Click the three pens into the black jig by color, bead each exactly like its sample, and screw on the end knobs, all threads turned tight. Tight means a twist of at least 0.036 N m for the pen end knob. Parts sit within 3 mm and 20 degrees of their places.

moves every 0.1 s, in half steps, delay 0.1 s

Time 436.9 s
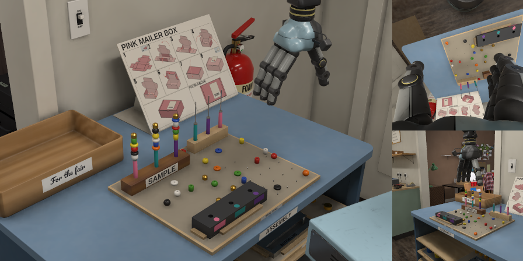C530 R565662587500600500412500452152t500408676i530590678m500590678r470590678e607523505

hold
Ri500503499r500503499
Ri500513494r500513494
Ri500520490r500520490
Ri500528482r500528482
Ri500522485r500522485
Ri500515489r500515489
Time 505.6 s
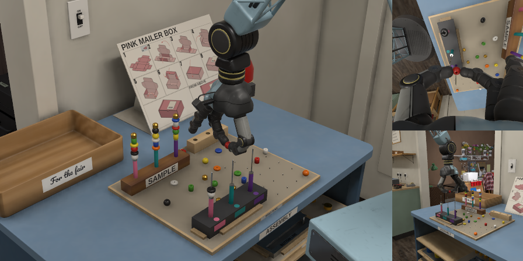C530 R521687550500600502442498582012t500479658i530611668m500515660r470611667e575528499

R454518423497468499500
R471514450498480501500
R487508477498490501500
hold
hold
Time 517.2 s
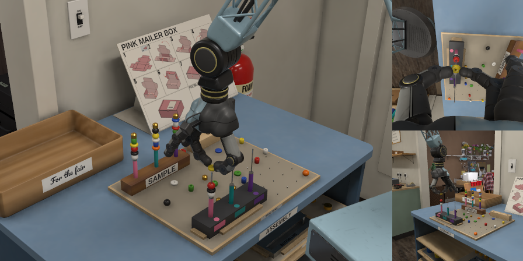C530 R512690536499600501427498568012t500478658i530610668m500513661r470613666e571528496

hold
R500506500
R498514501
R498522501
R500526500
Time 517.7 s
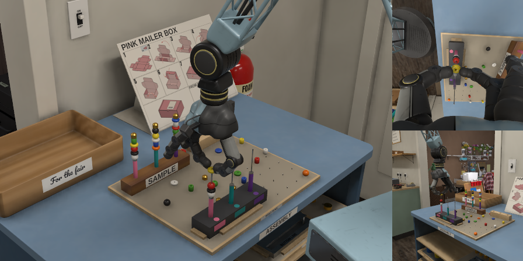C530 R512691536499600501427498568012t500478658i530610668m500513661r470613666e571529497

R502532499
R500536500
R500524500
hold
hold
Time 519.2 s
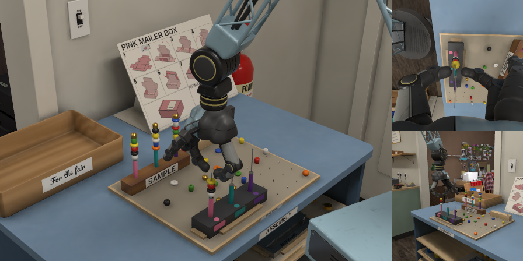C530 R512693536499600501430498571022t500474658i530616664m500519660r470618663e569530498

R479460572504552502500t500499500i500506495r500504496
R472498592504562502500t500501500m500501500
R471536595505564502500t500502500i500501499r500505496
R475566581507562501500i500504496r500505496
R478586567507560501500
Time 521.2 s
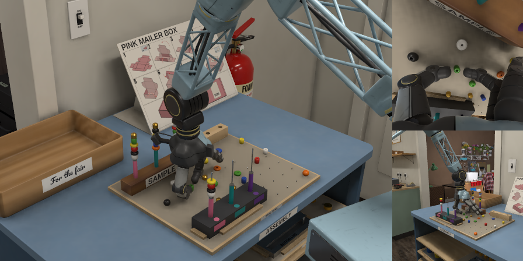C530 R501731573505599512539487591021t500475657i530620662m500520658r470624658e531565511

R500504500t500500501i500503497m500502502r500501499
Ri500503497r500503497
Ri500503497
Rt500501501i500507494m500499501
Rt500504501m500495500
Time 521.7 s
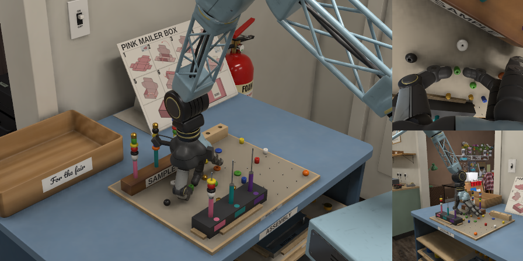C530 R501732573505599512539487591021t500476657i530617663m500521660r470621660e531566511

R498502501t500505501
Rm500495500
Rt500504500m500495500
R501502502t500503500m500495500
Rt500499500m500498499r500503497
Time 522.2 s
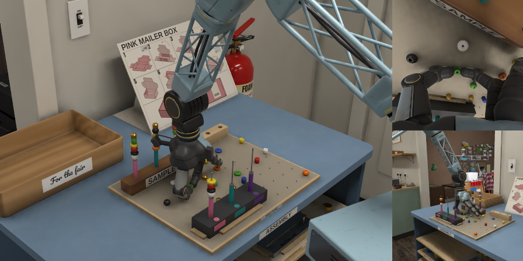C530 R500732573505599511539488591011t500481658i530624658m500515661r470621661e531566511

Rt500500499i500498502m500498498r500501499
Ri500496504r500499501
R500498500t500502499i500495504m500496498r500498501
R500492500t500502500i500495504r500499501
R500486500
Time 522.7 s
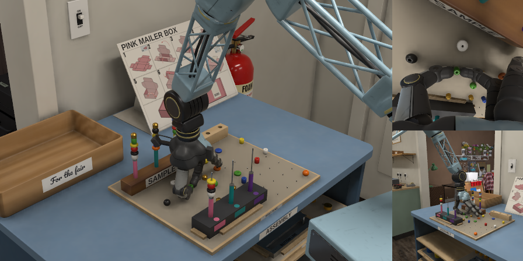C530 R500732573505599512539487591011t500480657i530619662m500515660r470618663e531566511

R502480499m500497499r500496503
R502478499r500498501
R500480500
R500488500i500503498r500498501
Rt500502499r500495503
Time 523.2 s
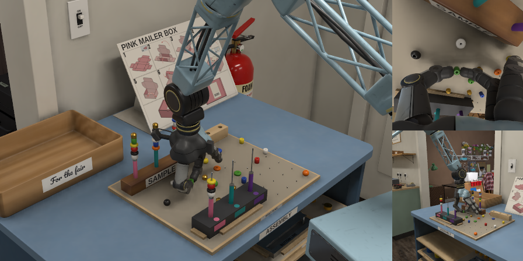C530 R500727573505599512539487591010t500480658i530614666m500514660r470616664e532563510

hold
hold
R502468499500488500500
R503436494500474500500
R510410473498458501500
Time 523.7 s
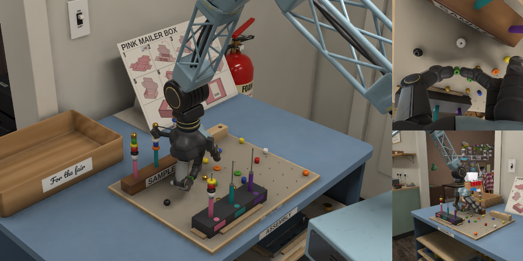C530 R500726573505599512536487592010t500480658i530616664m500514660r470611667e534561509

R516406452496444500500
R521406435496436500500
R525410426497432499500
R526416421497432499500
R524420417495430498500
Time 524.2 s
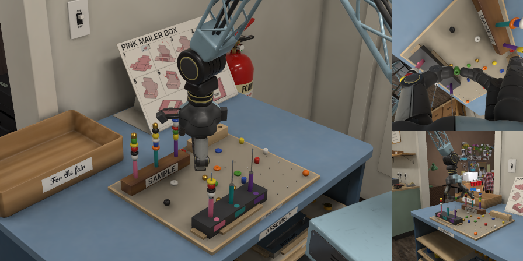C530 R504702561498599511488488599010t500480658i530617664m500514660r470611667e553540502

R527434414495428498500
R529454413496430498500
R525488422496442498500
R518514442496460498500
R510520469496480498500
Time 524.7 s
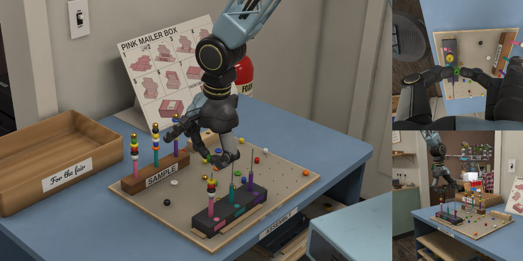C530 R512688538494600507431491572010t500480658i530617664m500514660r470611667e573527494

R503510489497492499500
hold
hold
R500506500
R499510498
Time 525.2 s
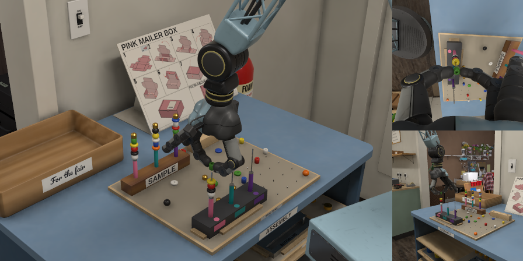C530 R512690535494600505427492567010t500480658i530617664m500514660r470611667e573527495

R500516500
R500520500
R502526499
R500526500
R500516500
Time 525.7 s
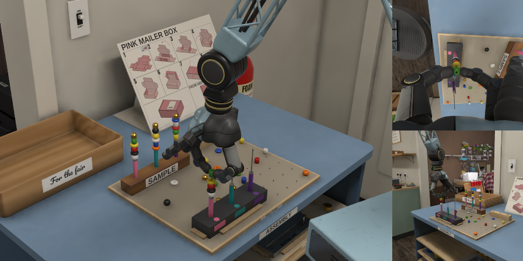C530 R512695535494600505427492568010t500480658i530617664m500514660r470611667e570529497

R500506500
hold
hold
Rm500498499
R500502500t500501500m500499500
R500500500t500499500m500501500
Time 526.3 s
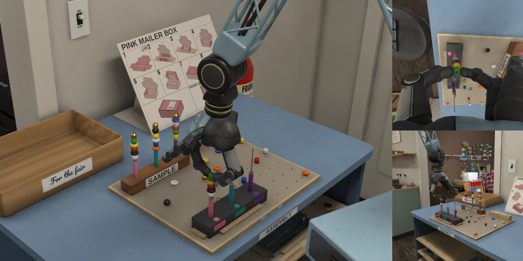C530 R512697535494600505427492568010t500480658i530617664m500514660r470611667e569530498

R500496500
R500488500t500498500m500501500
R501480502500498500500m500501500
R502458503500484500500t500496500m500503500
R501440511500468500500t500494500i500503498m500508500r500505497
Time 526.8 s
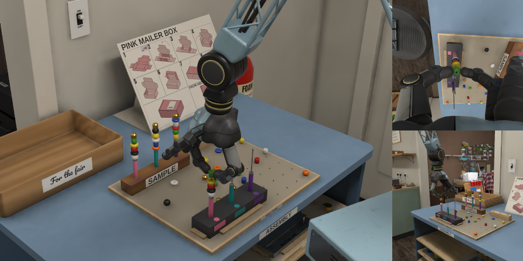C530 R512695535494600505426492567014t500479658i530617664m500516660r470611667e570529497

R504448535500452500500t500493500i500505496m500509500r500509494
R506474559499442498500t500496500i500506495r500511492
R507506577499436498500r500508493
R507526586499432498500i500504496r500506495
R509540589500428500500
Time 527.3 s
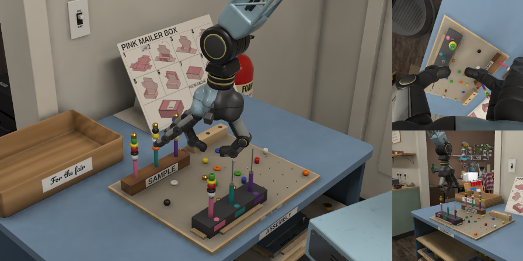C530 R513687548493600502403492524029t500473658i530622659m500525660r470621660e580528503

R508550587500428500500i500502498
R508558583500428500500i500505496
R509560580500428500500
R507562581500428500500i500503497
R507562581501428502500
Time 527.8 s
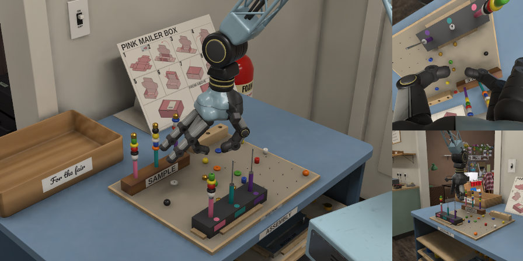C530 R515701570494600497408493460029t500472658i530625657m500525660r470625657e584542530

R508564578501428502500
R508562578503428501500
R506564579503428501500
R505566578503430501500
R505564566501440502500
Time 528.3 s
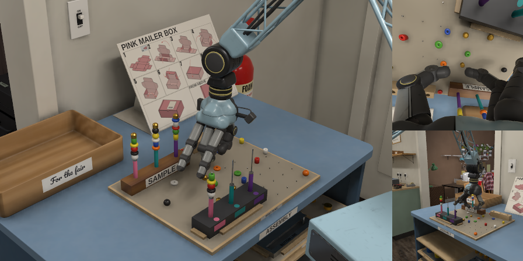C530 R517717591497600494452493413029t500472658i530625657m500525660r470624657e589563552

R504556548501456502500
R503536526503474501500
R500514509
hold
hold
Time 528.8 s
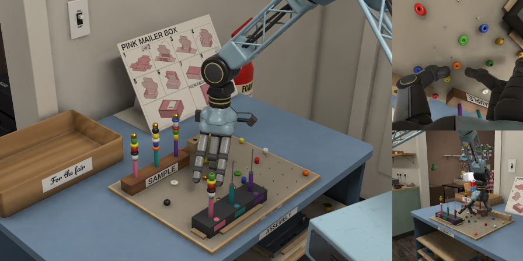C530 R518727600499600494478493403029t500472658i530625657m500525660r470624657e591577562

R500512500
R500522500
R502528499
R501522502
R502512499
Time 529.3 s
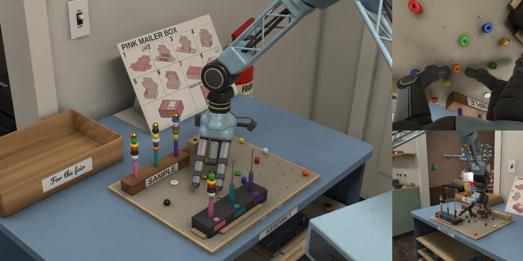C530 R518731599498600494478494403029t500472658i530625657m500525660r470624657e590579563

R500504500
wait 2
Rt500503500m500496499
Rt500505500m500494499
Rm500495500
Rm500495500
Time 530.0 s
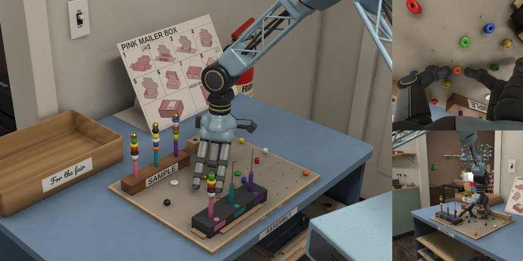C530 R518732600498600494478494403025t500474658i530625657m500523660r470624657e589580563

Rt500503500m500495500
Rt500503500m500495500
Rt500503500m500495500
Rt500504500m500499500
Rt500500499i500498502m500498498r500499501
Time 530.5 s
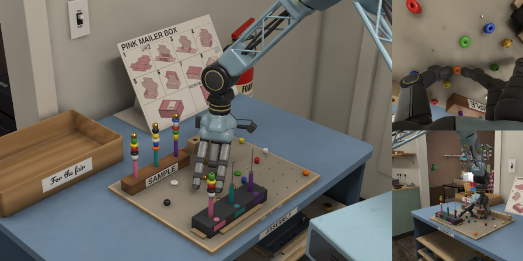C530 R518732600498600494478494403015t500478658i530625657m500516660r470624657e589580564

Rt500500499i500493506m500497498r500496503
R499500498t500501499m500496498r500495504
R500496500i500493506m500497499r500495504
R500490500i500494505r500492506
R500482500t500502500r500492506
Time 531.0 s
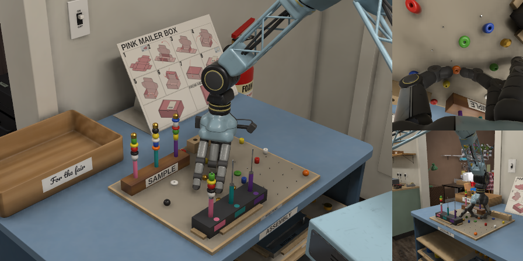C530 R518732599498600494478494403013t500478657i530618662m500514659r470620661e589580563

R500478500i500498501m500499500
R500476500r500496503
R501482502t500502499m500498500
Ri500497502
hold
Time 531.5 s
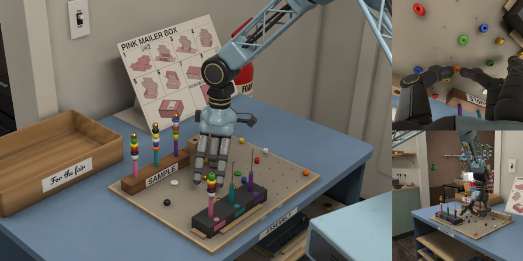C530 R518727599498600494478494403012t500479658i530614665m500514660r470612667e591577562

Rt500502499m500497499r500499500
Ri500498501
R502484487500512500500
R505458465499532498500
R508430440500550500500
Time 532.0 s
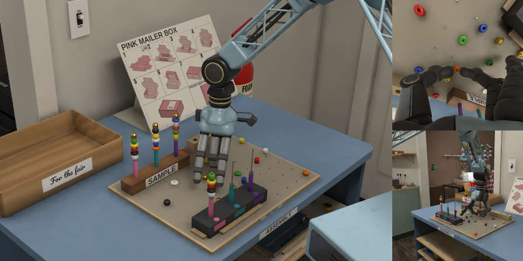C530 R518726599498600494475494403012t500479658i530610668m500514660r470610668e591576561

R510414425500564500500
R512410420500572500500
R511408418499574498500
R510408416497574499500
R512410415497576499500
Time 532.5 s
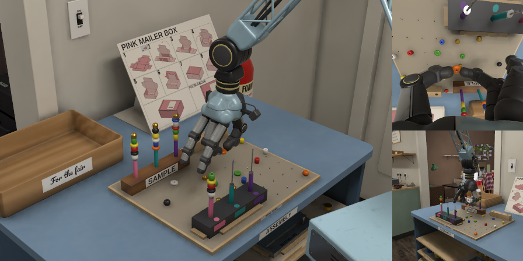C530 R520705581495600497427494432012t500479658i530610668m500514660r470610668e590550542

R512418412497576499500
R513436405499578498500
R513462401499576498500
R511498413499562498500
R508518438497542499500
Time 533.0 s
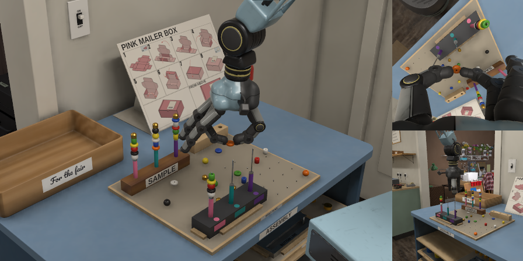C530 R523688560494600500401494487012t500479658i530610668m500514660r470610668e589530513

R504518470497520499500
R502506492
hold
R500500500500500500500
hold
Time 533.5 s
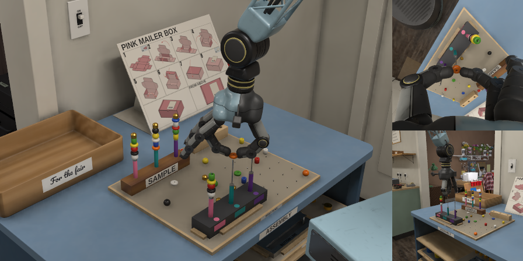C530 R525690549494600501401494514012t500479658i530610668m500514660r470610668e586528508

hold
R500508500
R500518500
R500530500
R500538500
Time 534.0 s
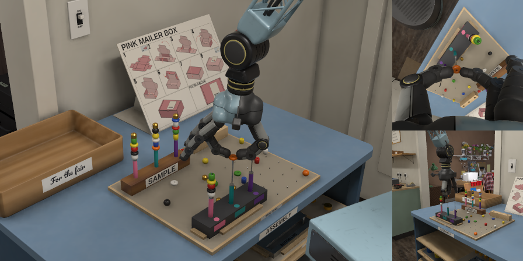C530 R525692549494600501401494514012t500479658i530610668m500514660r470610668e585529509

R500552500
R500562500
R500560500
R502548499
R502528499
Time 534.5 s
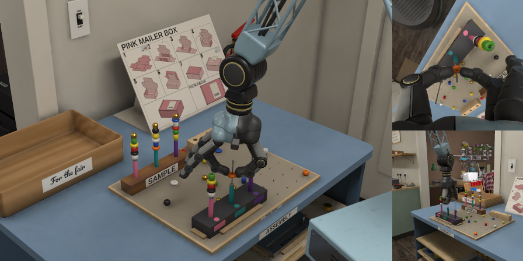C530 R525704549494600501401494514012t500479658i530610668m500514660r470610668e578536517

hold
hold
hold
hold
hold
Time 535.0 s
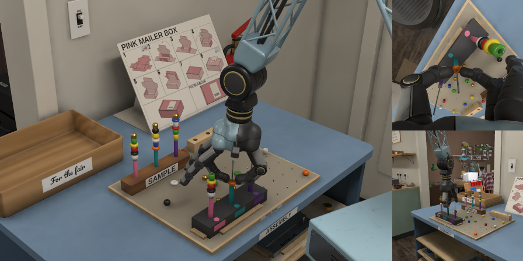C530 R525709549494600501401494514012t500479658i530610668m500514660r470610668e576538519

R500500500t500501500m500499500
Rt500499500m500501500
R500498500
R500490500t500498500m500502500
R501478502t500496500i500506496m500506500r500506496
R502454503500504500500t500493500i500510493m500509500r500510493
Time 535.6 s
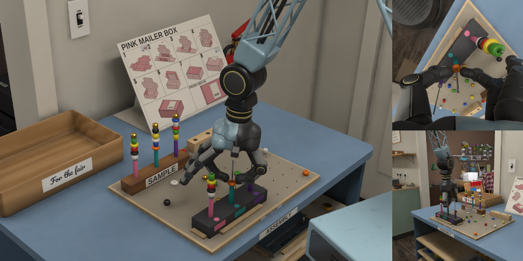C530 R525708549494600501401494514013t500478658i530610668m500515660r470610668e576537518

R504432511500512500500t500495500i500511492m500508500r500510493
R512420541500520500500t500497500i500508493r500509493
R524426574500524500500i500505496
R530452602497528499500i500503497r500504497
R535482611497530499500
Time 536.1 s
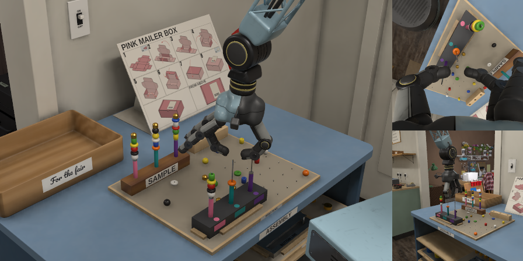C530 R526694554494600502403494523028t500473658i530622659m500524660r470622660e585530512

R533522608500530500500i500501499r500501499
R529556596502528499500
R522592568502526499500t500501500
R512614541502522499500
R506622515503520501500
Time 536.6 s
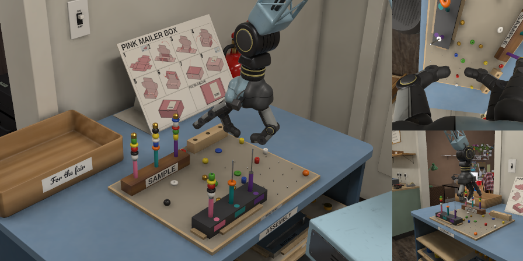C530 R535699582495600502413495550028t500473658i530625656m500524660r470624657e585539526

R502618503503516501500
R501596497503512501500
R498568497502508499500
R500534496
hold
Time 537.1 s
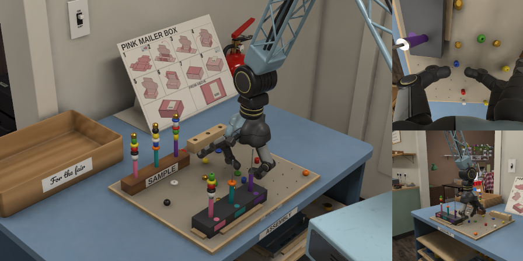C530 R536725584495600503421495561028t500473658i530625657m500524660r470625657e574555539

R502502499501500502500
hold
R500500500
hold
hold
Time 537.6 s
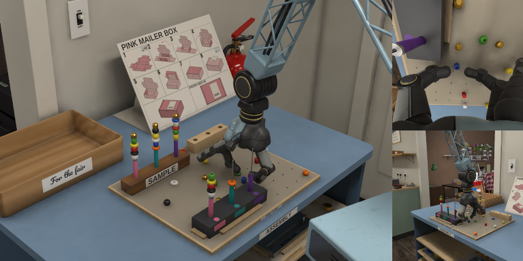C530 R536727584495600503421494561028t500473658i530625657m500524660r470625657e573555539

R500512500
R498522501t500503499i500498502m500495498r500498502
R498528501t500501501i500500501m500498500r500501500
R501522502t500502500m500497499r500500501
R502514499t500505498i500497503m500492497r500496503
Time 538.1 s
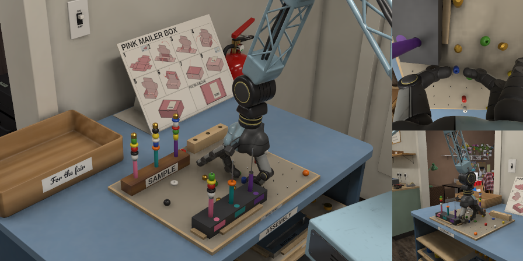C530 R535732584495600503421494561024t500475658i530625657m500522660r470625657e572558541

Rt500500499i500500499m500499500r500500499
Rt500500501i500501499m500502501r500502498
hold
Rt500500501m500499501
Rt500504501m500496501
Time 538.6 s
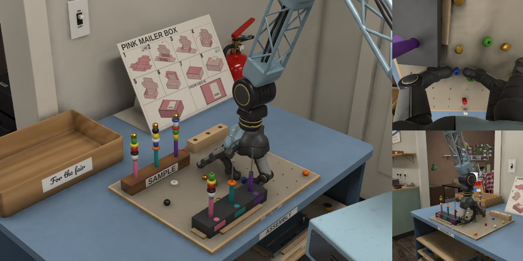C530 R535733584495600503421494561021t500477657i530624657m500521660r470625657e571559542

Rm500495500
Rt500504501m500495500
Rt500504500m500495500
R500502500t500504500m500495500
Rt500499500m500499500
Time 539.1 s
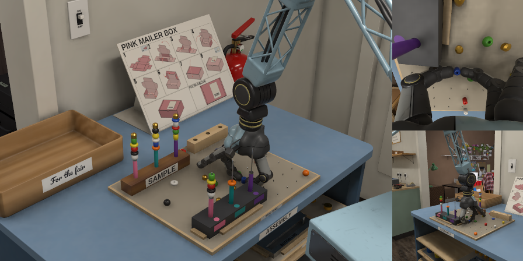C530 R536733584495600503421494561012t500480658i530625657m500515661r470625656e571559542

Rt500500499i500497503m500498498r500496504
Ri500495505r500494505
R500498500t500502499i500494505m500496498r500493506
R500492500t500502500i500495504r500492506
R500486500r500492506
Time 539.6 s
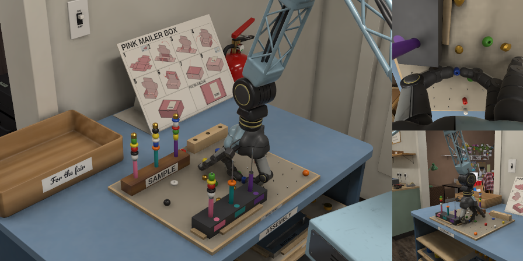C530 R535732584495600503421494561011t500480657i530618663m500514660r470619662e571559542

R500480500i500501499r500493505
R500478500i500502498
R500480500
R500488500
hold
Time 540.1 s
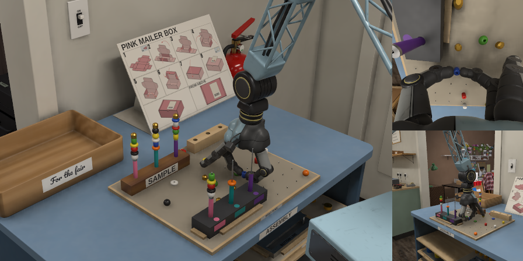C530 R535728584495600504421494561010t500480658i530612667m500514660r470612667e573556540

R500500500
hold
R500494500
R500466500
R500432500
R501398497500502500500
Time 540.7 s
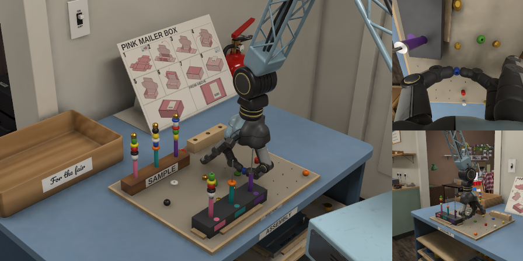C530 R535725584495600503421494561010t500480658i530611668m500514660r470611667e574554538

R498382492
R492378477500504500500
R487386457499504498500
R477406428497506499500
R470428407497506499500
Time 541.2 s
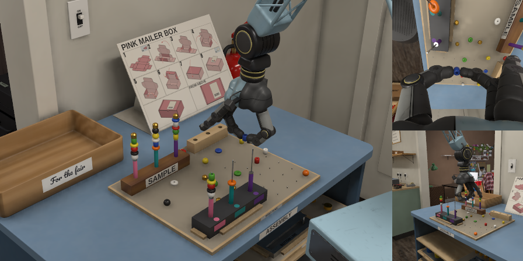C530 R534694578495600504423494563010t500480658i530611668m500514660r470611667e583536520

R466464391499506498500
R466494388499506498500
R471518404
R479524431498504501500
R489516465
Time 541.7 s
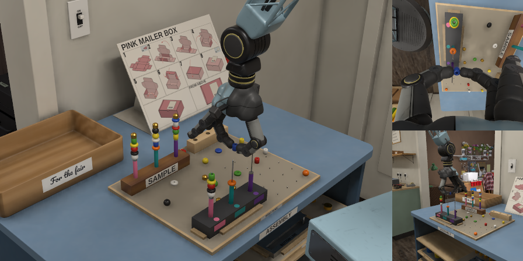C530 R526689552496600504426494567010t500480658i530611668m500514660r470611667e581527503

R496506489
hold
hold
R502506499
R502514499
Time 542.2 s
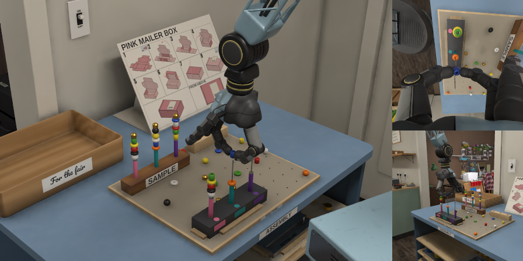C530 R525691549495600504427494568010t500480658i530611668m500514660r470611667e579527502

R503524501
R501534502
R500548500
R500556500
R500554500
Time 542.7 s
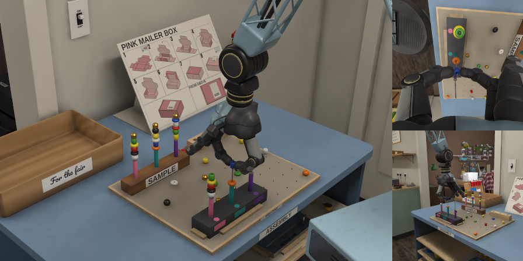C530 R525700549495600504427494568010t500480658i530611668m500514660r470611667e575531506

R500544500
R500524500
hold
R501500502
hold
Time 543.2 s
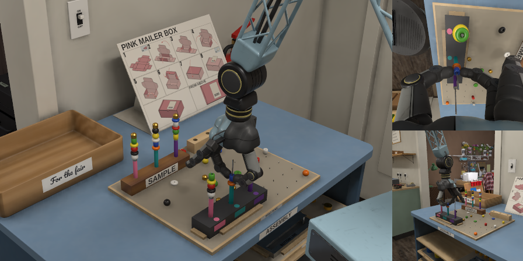C530 R525707549495600504427494568010t500480658i530611668m500514660r470611667e570536511

hold
hold
Ri500503498m500499500
R500500500t500500499i500501500m500499500
Rt500499500m500501500
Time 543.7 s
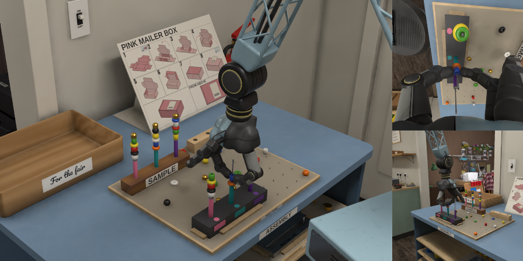C530 R525707549495600504427494568010t500480658i530612668m500514660r470611667e570536511

R500496500
R500490500t500498500i500498501m500501499
R500478500500498500500t500498500i500497502m500502499
R500454500502488499500t500494500i500498502m500506500r500501499
R498428501502476499500t500492500i500507495m500510500r500507495
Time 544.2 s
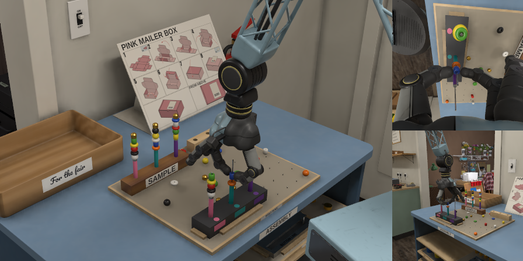C530 R525704549495600504426494567014t500478658i530610669m500516660r470611667e571534510

R491404508503460498500t500494500i500512491r500510493
R479396519502448496500t500497500r500510492
R458424535504436495500i500509493r500507495
R440466552505430497500
R432520559504426500500i500503497r500503498
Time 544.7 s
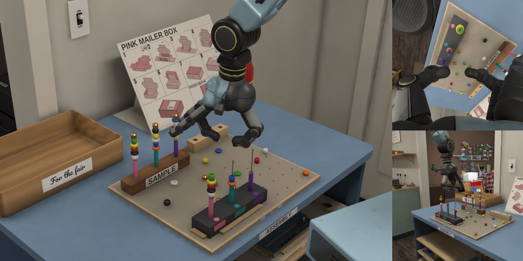C530 R519683554495600506404494529030t500472657i530622660m500525660r470622659e583526502

R436560557504426500500i500503497
R440586552507426501500i500504497
R442596551508426502500
R441600550506426503500i500503497
R444600550506426506500
